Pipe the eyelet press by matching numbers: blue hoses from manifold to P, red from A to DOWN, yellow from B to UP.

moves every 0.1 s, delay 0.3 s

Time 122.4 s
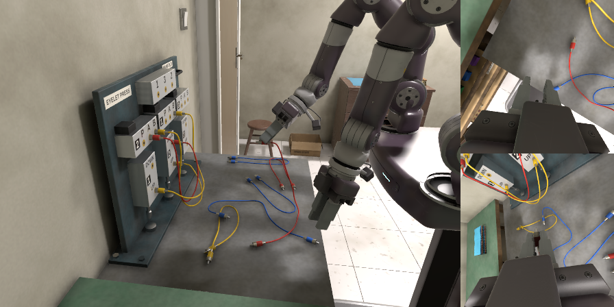C525 R523595475431566471512550586012e591494487 L551619406469595492475500597027e586498401

hold
hold
hold
R500499498
hold
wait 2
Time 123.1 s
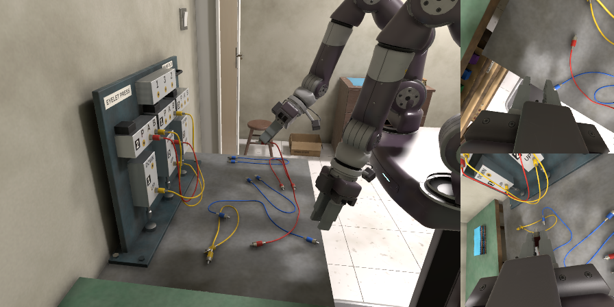C525 R523595475431567471512550586012e591494487 L552619406470595492475500597027e587498401

L491504506498500503500
L479510513495500507500
L468515520493500514500
L460518525493501519500
L457519528496503522500
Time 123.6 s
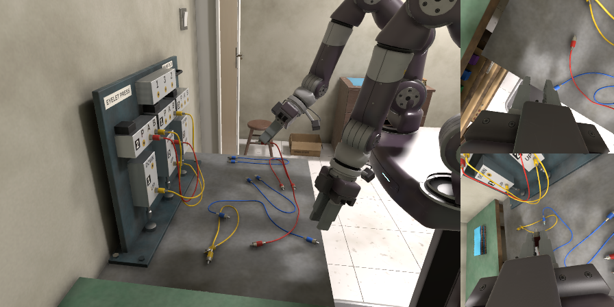C525 R522595474431567471512550586012e591494487 L550620407469595491475501597027e586499402

L459518528500504521500
L468514523501503513500
L478510516501502506500
L489505509501501502500
hold
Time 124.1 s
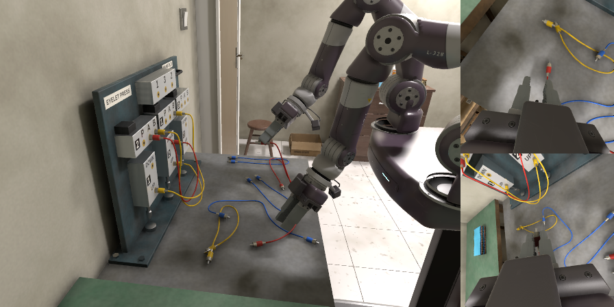C525 R522595475431567471512550586012e591494487 L530630420441579484477502597027e579518416

hold
hold
hold
hold
hold
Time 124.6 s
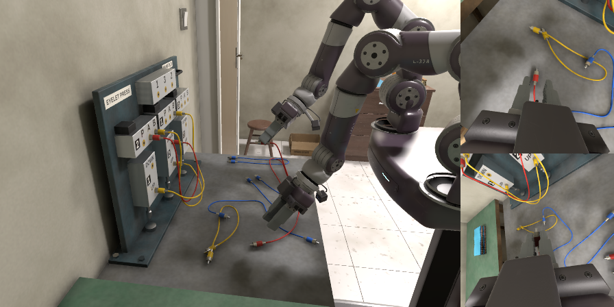C525 R522595475431567471512550586012e591494487 L524633424437577486478500598027e576523419

L500499499
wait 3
L492515498500501500500
L484530496
L484533496
L490527497
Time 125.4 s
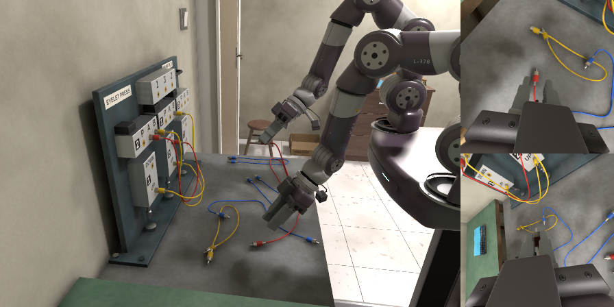C525 R522595475431567471512550586012e591494487 L523633424437577486479500598027e576523419

L496519498
L500512499
L501506500
L501503499500500500503
L501503499500500499503
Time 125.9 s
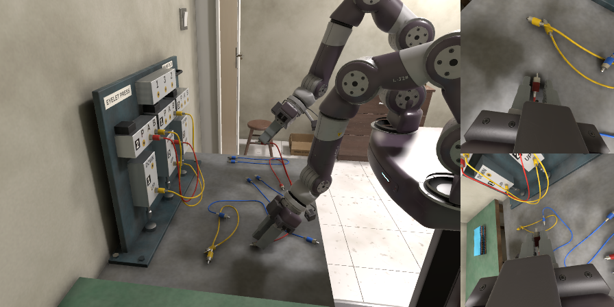C525 R522595475431567471512550586012e591494487 L517648423437577486479501598027e569537420

hold
hold
hold
hold
L501503500500501499472
hold
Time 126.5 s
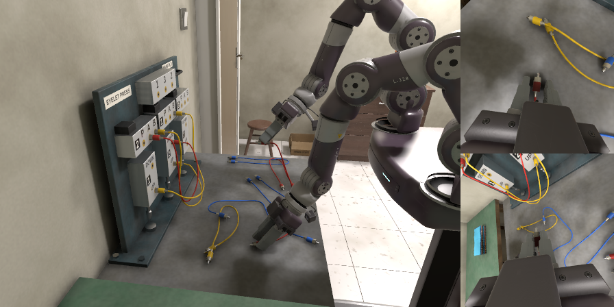C525 R522595474431567471512550586012e591494487 L517648423437576486479500598029e568537420

L501503498
hold
R497493499502500501500 L501495498
R490483500505500501500 L501481498
R482470500511501501500 L495464500503498497500
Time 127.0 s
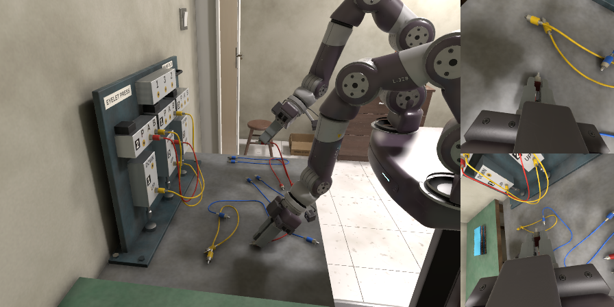C525 R522595475431567471512550586012e591494487 L517648424437576487480500598012e568537420

R475459501516502501500 L487454502508495493500
R470456501518502501500 L478451504513493489500
R467462501518502501500 L472454507518494487500
R467474501515502500500 L467456510523497489500
R470488500511502499500 L463455512529499492500
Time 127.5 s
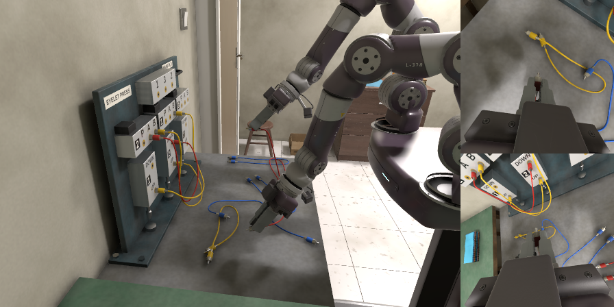C525 R513581475430569484513534593012e598489483 L513633424443582491476494597012e569525416

R468500501510502499500 L460455513533502497500
R461507502510501498500 L457454514535506503500e498506467
R457508503509500497500 L452457514534509510500e490519472
R455506506506500497500 L445466514532510516500
R454503508504499497500 L442477513528509519500
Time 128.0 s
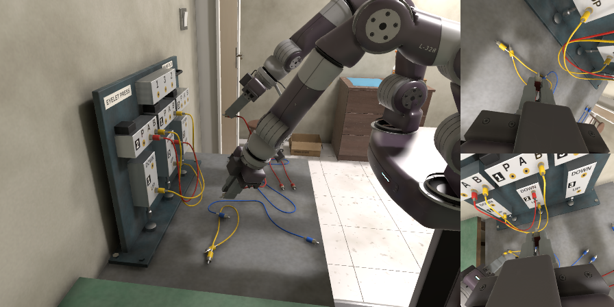C525 R495573475431572503516511598012e595493478 L494610430456584531471453584012e564509401

R453501510503498497500 L442485512523508520500
R458501509502498498500 L451491509515505516500
R467501507 L464496506508502509500
R480499505 L479497503503500504500
R493498503500500501500
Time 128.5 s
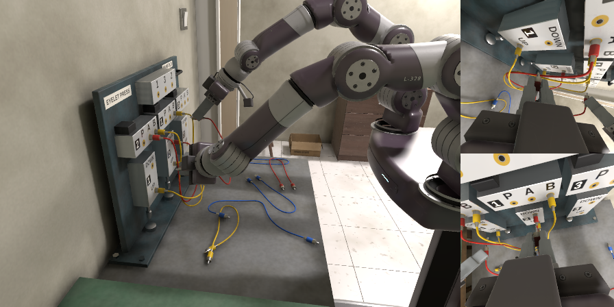C525 R471576478437577509515501599012e573502477 L465597437447545572502416554012e553526391

R500499502
hold
hold
hold
hold
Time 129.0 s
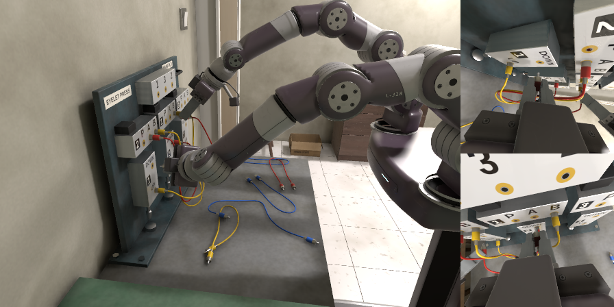C525 R463576479436577509514500599012e566508477 L458596438445539574507414550012e547535390

R501499501
hold
hold
hold
hold
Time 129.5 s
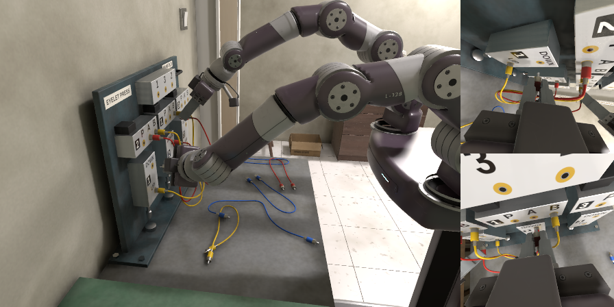C525 R463576479436577509514500599012e565509478 L457596438445539574507414550012e547535390

R496499500 L495499501
R491500500 L490499501
R489500501 L489500501
R491499502 L491499501
R494498502 L493498502
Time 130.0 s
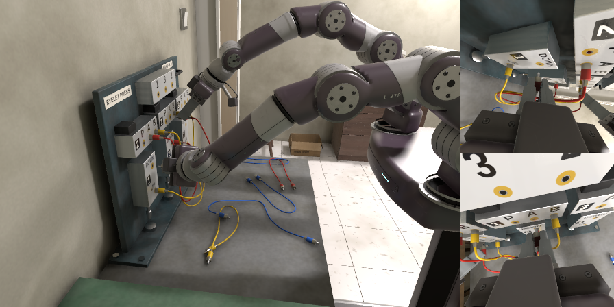C525 R462576479437577509514500599012e565509478 L456596438446539574507414550012e546536391

R494498501 L494498502
R494499501 L494499502
R492499502 L491499502
R490499502 L489499502
R488499503 L488499502
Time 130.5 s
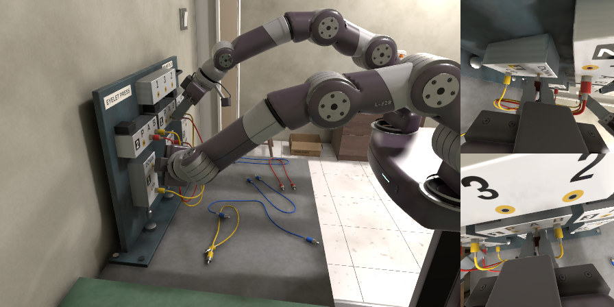C525 R457576479437577509514500599012e561513478 L452596438446539575507414550012e543539391

L488499502
R489500502
hold
hold
hold
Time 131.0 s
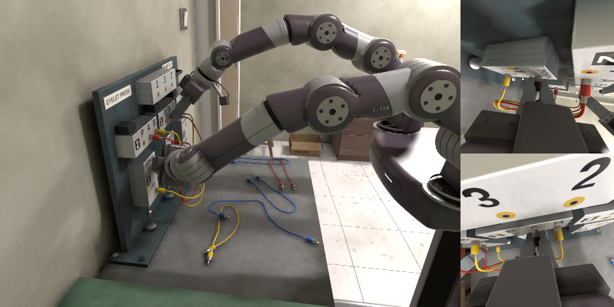C525 R457576479438578508514500599012e558517478 L451596439447539575507414550012e541542391

hold
R495500502 L496499501
R499501501 L500499500
R500501501
R500501501500500501510 L500499500500500501510
R500500501500500500507 L500499500500500500507
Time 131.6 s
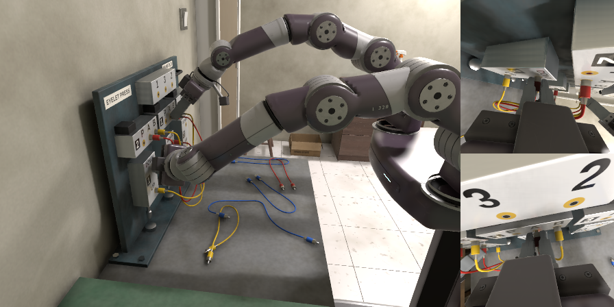C525 R456576480437578508514500599012e559516478 L450596439446539575507414550012e541541391

hold
hold
R505499499 L505498501
R516504498 L516502504
R525509497 L524505507
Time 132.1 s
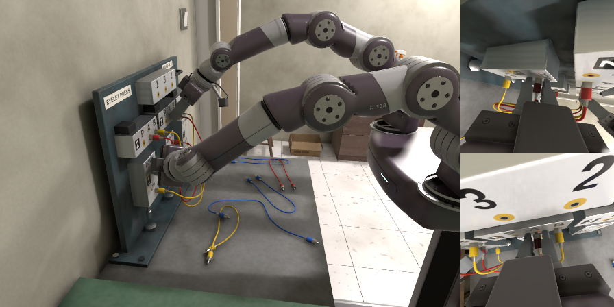C525 R456577480437577508514500599019e560515478 L449596439446539575507414550019e542540391

R520507497 L519502506
R509502499 L509500503
L502501501500500500500
L500500500
hold
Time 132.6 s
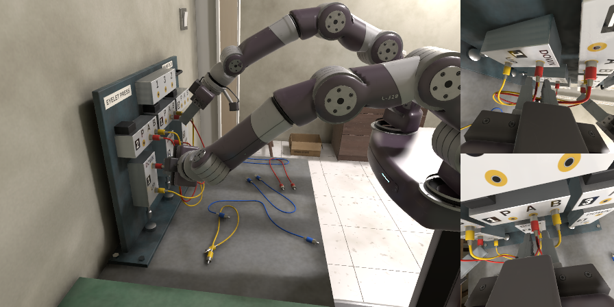C525 R463579479436577509514500599019e565510478 L457597441446539574507414550019e546537392

R502498500500500500481
hold
hold
hold
R500499500
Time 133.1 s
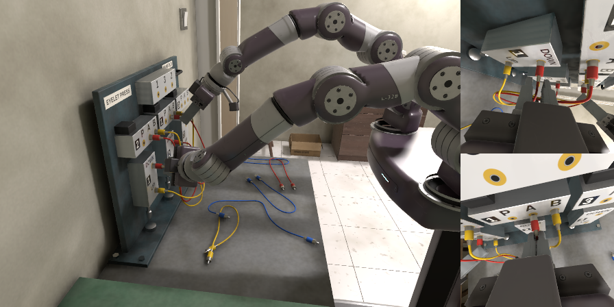C525 R463579479437577509514500599005e565510478 L457598441446539574507414550019e546537392

R496499501
R490499502
R486499502
R482499503
R483502503
R486502503
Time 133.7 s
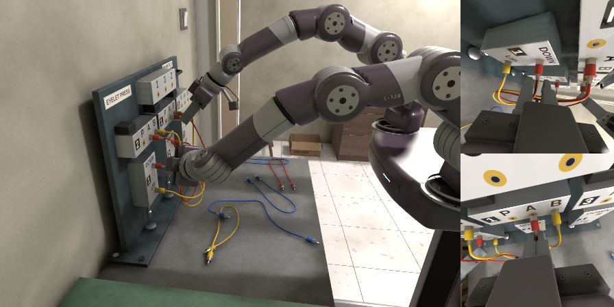C525 R463579479438578508514500599005e563511478 L458597440445538575507414550019e546537392

R486500503
R488499503 L497502501
R494498502
R501498500
R502498500
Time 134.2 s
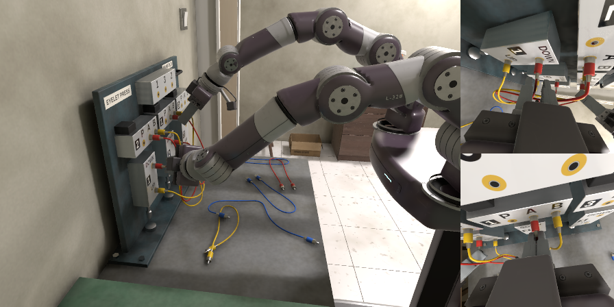C525 R462580479439578508514500599005e561513478 L458597440445538575507414550019e546537392

R502498500
hold
hold
hold
hold
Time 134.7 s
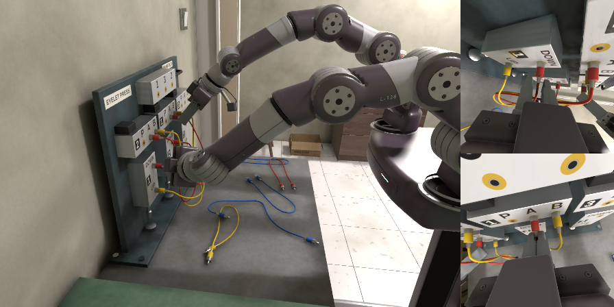C525 R462580479437577509514500599005e563511478 L456598441446539574507414550019e546537392

R503497500
R504496500 L503498501
hold
hold
hold
R504496500500500501520 L502498500500500500481
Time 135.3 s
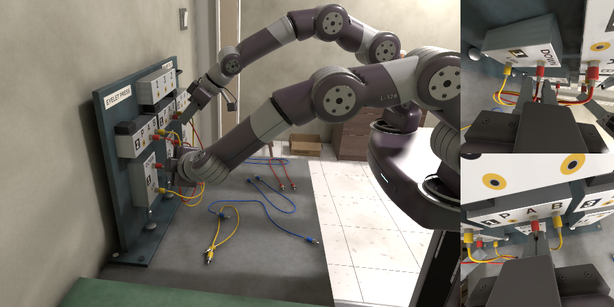C525 R462580479437577508514500599005e564511478 L457598441446539574507414550019e546537392

hold
hold
L502499500
R501500500
L499499500
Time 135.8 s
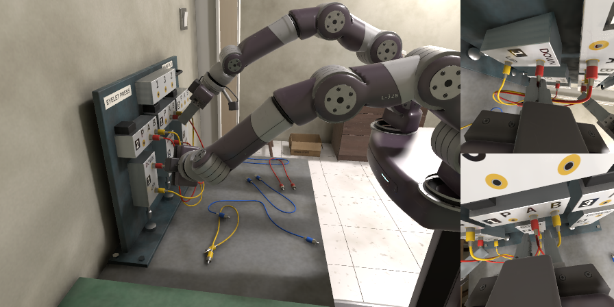C525 R463579479436577508514500599025e565510478 L457598441446539574507414550005e546537392

L494499501
L490499502
L486498502
L485499503
L486500504
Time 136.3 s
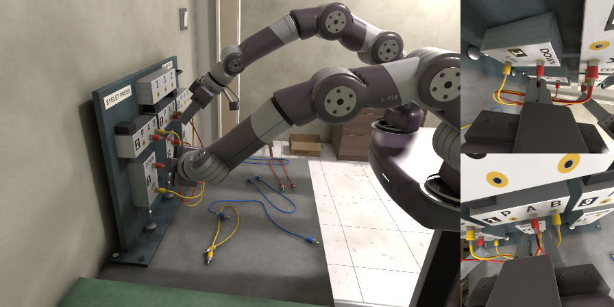C525 R463578479436577508514500599025e564510478 L457598441447539575507414550005e546537392

L487500503
L488499502
L494498500
L501497499
L504497498
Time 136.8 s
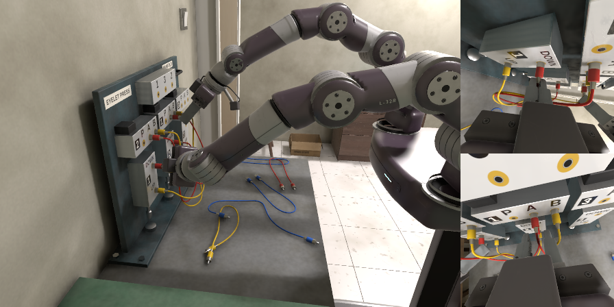C525 R464578479436576508514500599025e564510478 L456598441447539575507414550006e544539392

hold
hold
hold
hold
hold
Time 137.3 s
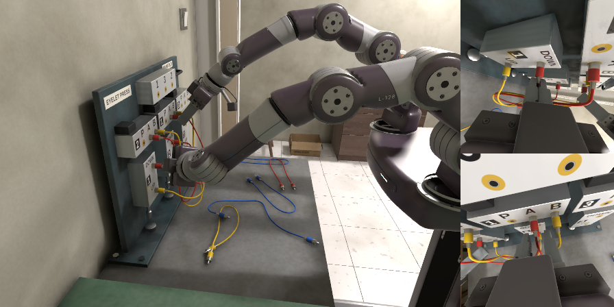C525 R462579479437577508514500599025e564510478 L456598441446539575507414550006e546537392

hold
R502499499
hold
hold
L504498499500500501521
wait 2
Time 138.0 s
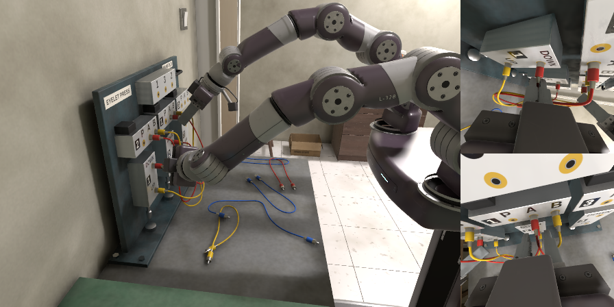C525 R462579479436577508514500599025e565510477 L456598441446539574507414550005e546537392

R501499500
L500499500
R509494499 L507496494
R520485497 L518492486
R536479494502498501500 L529490481499497498500
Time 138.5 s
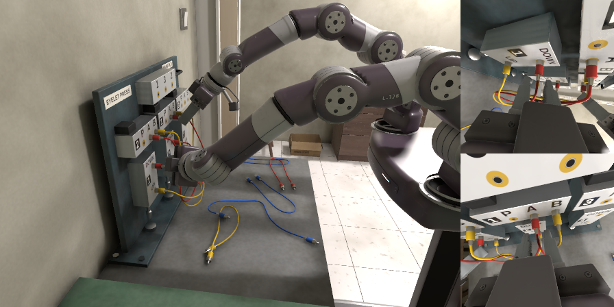C525 R463579479436577508514500599025e564510477 L457597441445538574507414550026e546537392

R548480493505496501503 L535491480496493496500
R551494493509491501500 L535495482490487494500
R546512492511485502500 L532500485485480490503
R537533490510477501500 L526510486481475487500
R528548489507471499500 L520519486479472486500
